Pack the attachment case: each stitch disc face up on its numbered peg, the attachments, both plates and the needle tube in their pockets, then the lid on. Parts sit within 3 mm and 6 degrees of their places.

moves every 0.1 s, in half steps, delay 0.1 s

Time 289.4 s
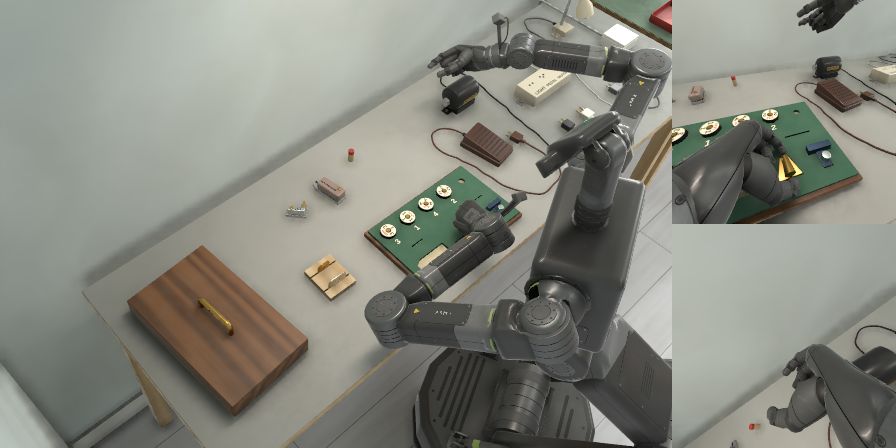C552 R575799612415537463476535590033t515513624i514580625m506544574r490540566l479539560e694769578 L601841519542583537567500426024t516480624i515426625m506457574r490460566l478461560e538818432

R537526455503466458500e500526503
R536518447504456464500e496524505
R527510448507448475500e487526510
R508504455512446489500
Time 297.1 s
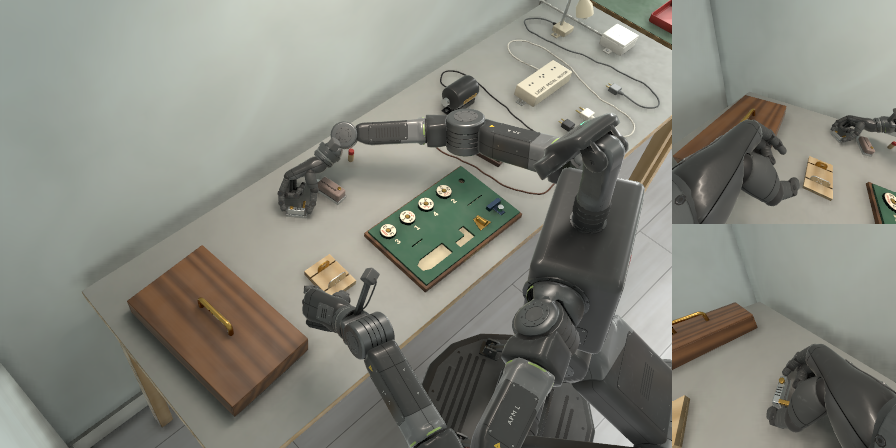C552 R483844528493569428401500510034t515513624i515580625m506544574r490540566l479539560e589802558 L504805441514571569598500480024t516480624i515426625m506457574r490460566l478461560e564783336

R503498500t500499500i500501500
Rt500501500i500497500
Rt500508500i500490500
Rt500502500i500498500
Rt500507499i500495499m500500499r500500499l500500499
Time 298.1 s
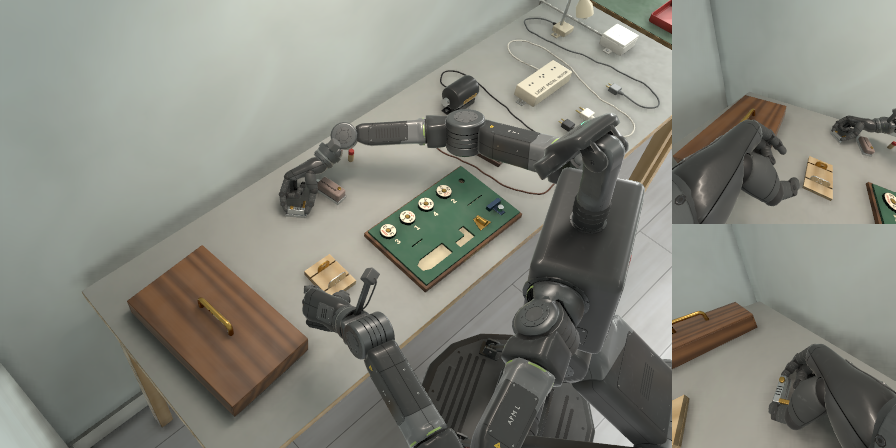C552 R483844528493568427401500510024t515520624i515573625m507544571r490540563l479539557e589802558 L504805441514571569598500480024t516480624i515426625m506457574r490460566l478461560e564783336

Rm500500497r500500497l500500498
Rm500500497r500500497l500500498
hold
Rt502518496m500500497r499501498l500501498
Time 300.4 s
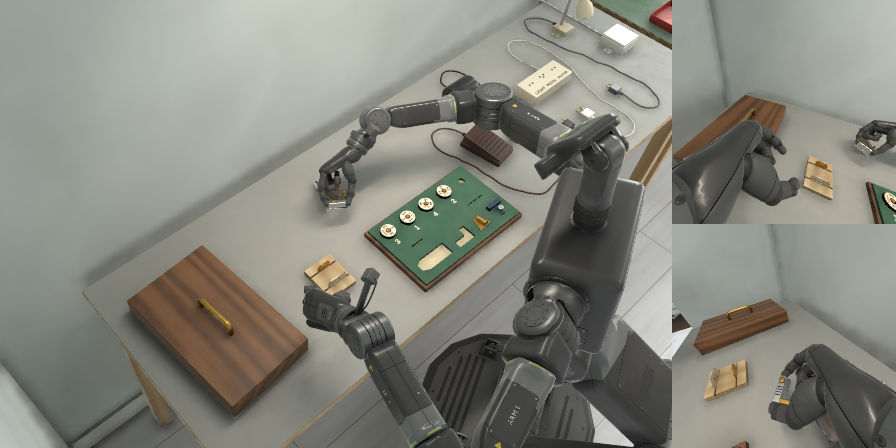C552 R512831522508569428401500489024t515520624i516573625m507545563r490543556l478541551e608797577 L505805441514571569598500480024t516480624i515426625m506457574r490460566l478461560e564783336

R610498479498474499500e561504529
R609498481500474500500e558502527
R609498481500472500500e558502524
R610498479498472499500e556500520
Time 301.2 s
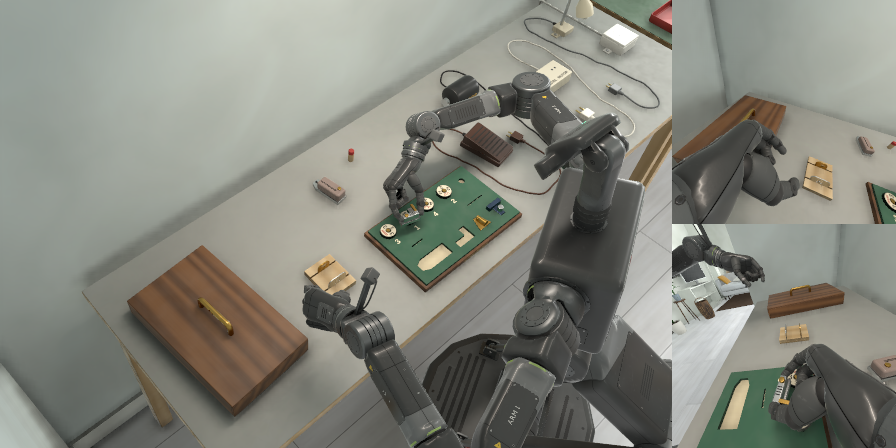C552 R554830514532569434410501457024t515520624i516573625m507545563r490543556l478541551e634797587 L505804441514571569598500480024t516480624i515426625m506457574r490460566l478461560e564783336

R606500478498474499500e552494509
R599498480498476499500e546494507
R589502483500478500500e540494504
R570512487500482500500
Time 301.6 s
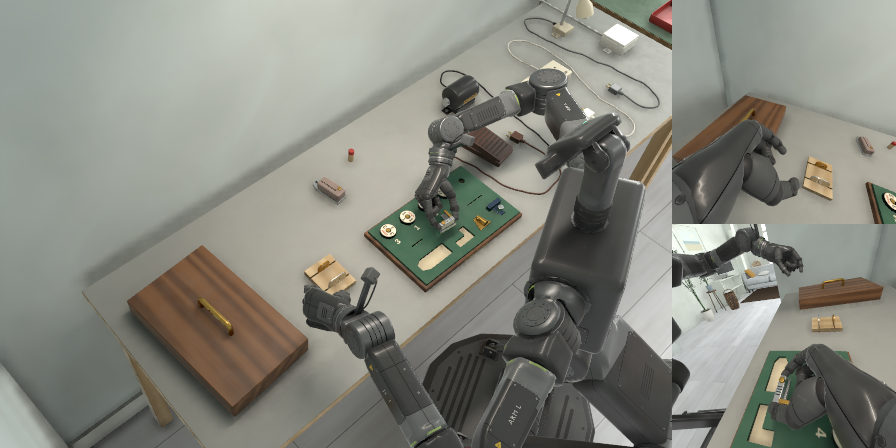C552 R578831509544569442420500440024t515520624i516573625m507545563r490543556l478541551e644795589 L505805441514571569598500480024t516480624i515426625m506457574r490460566l478461560e564783336

R549522491500488500500
R528526494498494499500
R510520498
R500512500
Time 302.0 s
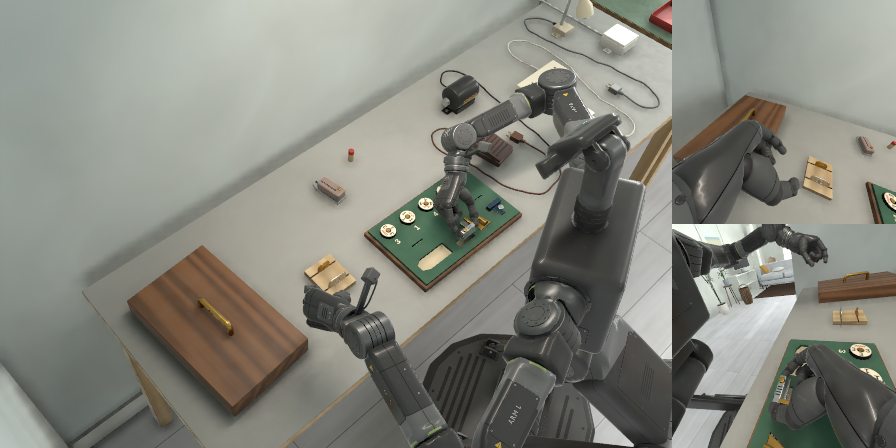C552 R590834507549569446425500433024t515520624i516573625m507545563r490543556l478541551e650795589 L505804441514571569598500480024t516480624i515426625m506457574r490460566l478461560e564783336

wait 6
R500498500
hold
R499500502
hold
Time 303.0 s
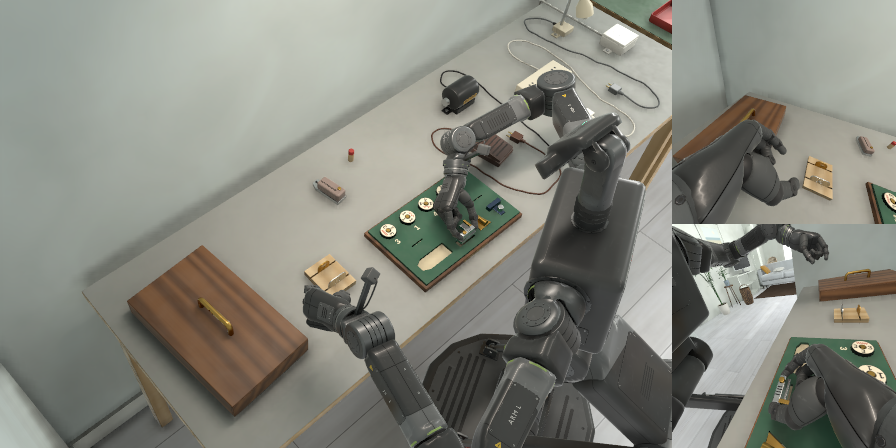C552 R589836507549568446426500433024t515520624i516573625m507545563r490543556l478541551e649796589 L505804441514571569598500480024t516480624i515426625m506457574r490460566l478461560e564783336

hold
hold
R504502498503502500500
R504504498504502501500
R504506498
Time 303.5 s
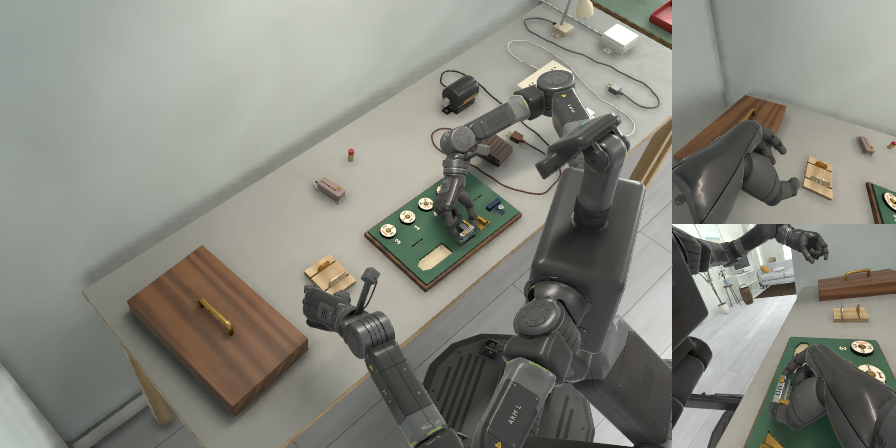C552 R589837507549569446425500434024t515520624i516573625m507545563r490543556l478541551e649796589 L505804441514571569598500480024t516480624i515426625m506457574r490460566l478461560e564783336

R502506501
R502508501
R502506501
R501506498
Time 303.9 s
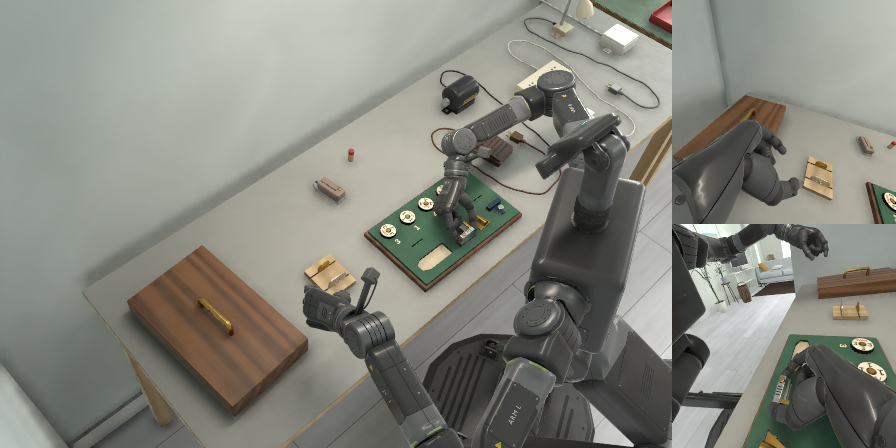C552 R589838507548569446425501434024t515520624i516573625m507545563r490543556l478541551e650797589 L505804441514571569598500480024t516480624i515426625m506457574r490460566l478461560e564783336

hold
R500502500
R502500501
hold
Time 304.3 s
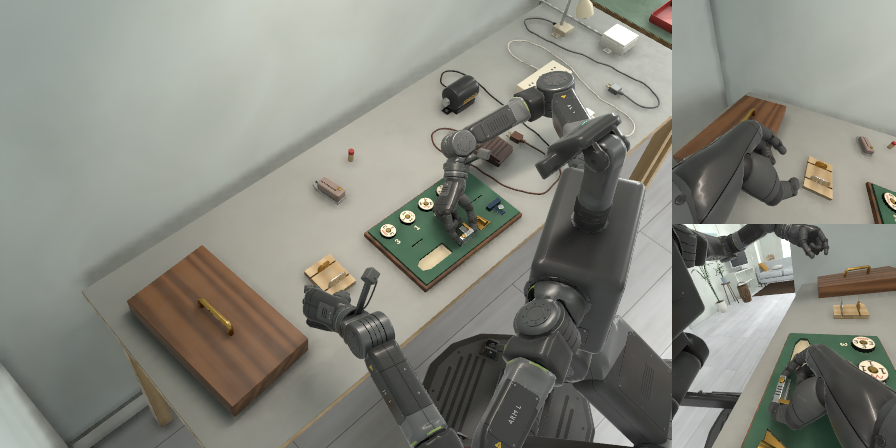C552 R589839507548569446425501434024t515520624i516573625m507545563r490543556l478541551e649797589 L505804441514571569598500480024t516480624i515426625m506457574r490460566l478461560e564783336

hold
R502500501
R502502501t502513498i501488498
R500504500t500505499i500496499
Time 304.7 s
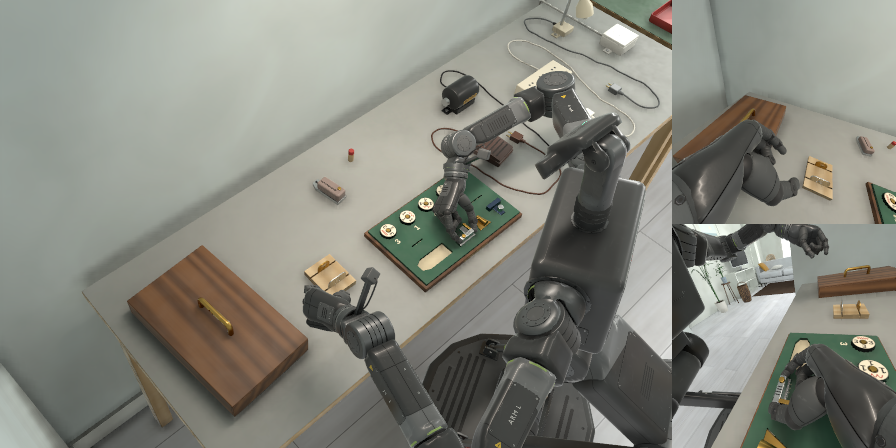C552 R589840507548570446425501434024t515520624i516573625m507545563r490543556l478541551e649797589 L505804441514571569598500480024t516480624i515426625m506457574r490460566l478461560e564783336

R501502498t500499500i500501500
Ri500501500
Rt500498500i500501500
Rt500498500i500502500
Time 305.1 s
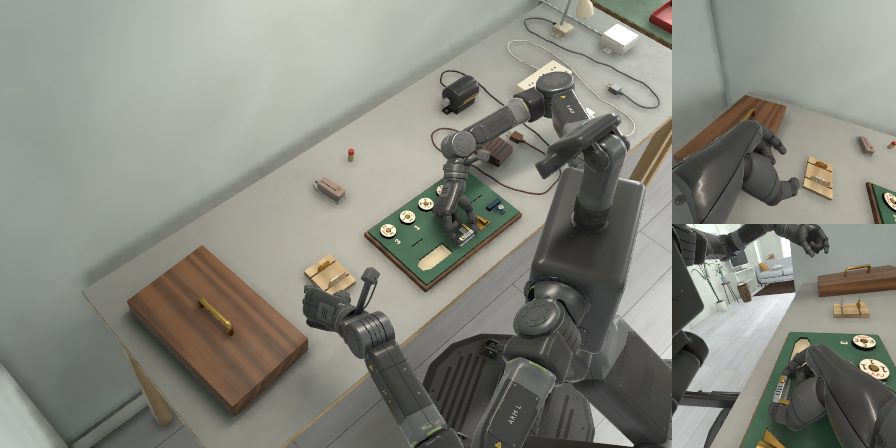C552 R589840507548570446425501434027t515518624i515575625m507545563r490543556l478541551e649797589 L505805441514571569598500480024t516480624i515426625m506457574r490460566l478461560e564783336

Rt500495500i500505500m500500502r500499501l500499501
Rm500499505r500499502l501498503
Rt500497500m500500506r500498506l501498505
Rm500500506r500499504
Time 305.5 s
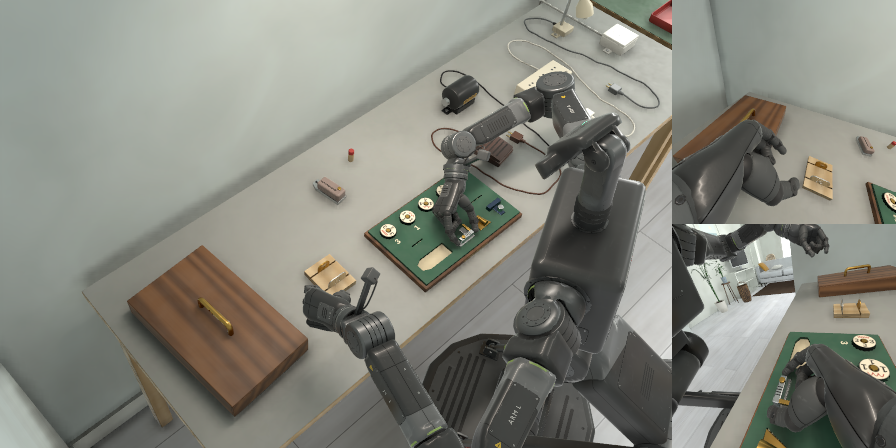C552 R589840507548569446425501434033t515514624i515579625m507544565r490542557l478540552e649797589 L505804441514571569598500480024t516480624i515426625m506457574r490460566l478461560e564783336

Rm500500505
Rm500499504r500498503l500500502
Rm500499503r500498503
Rr500499503l500500502
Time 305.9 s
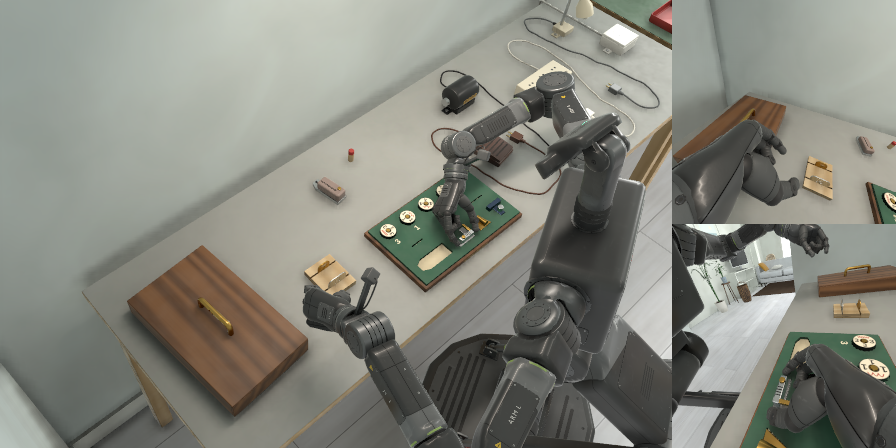C552 R589840507548570446425501434034t515513624i515580625m507544572r490540562l479539556e649797589 L505804441514571569598500480024t516480624i515426625m506457574r490460566l478461560e564783336

Rl500500502
Rr500501501
Rr500501501
Rr500501501
R502490501
R502476501
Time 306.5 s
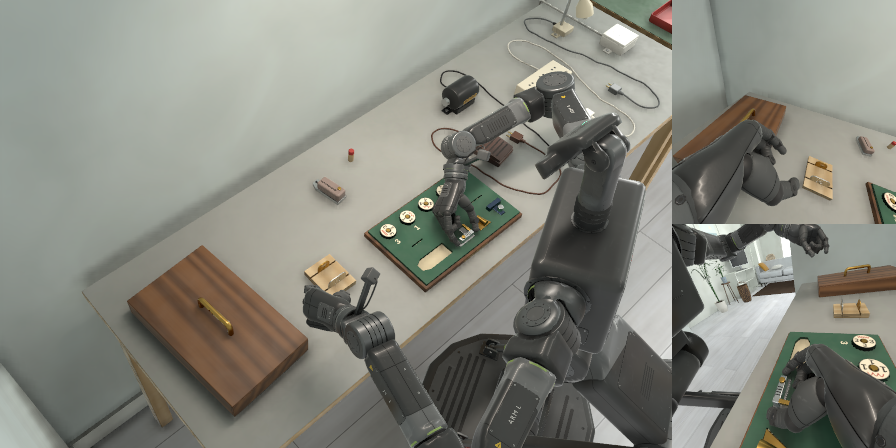C552 R589840507548569446425501434034t515513624i515580625m507543574r490540566l478539559e649797589 L505804441514571569598500480024t516480624i515426625m506457574r490460566l478461560e564783336

R493460505502506501500
R479448514502512501500
R460454527502522501500t500495500i500506500
R443472538503530503500t500489500i500511500
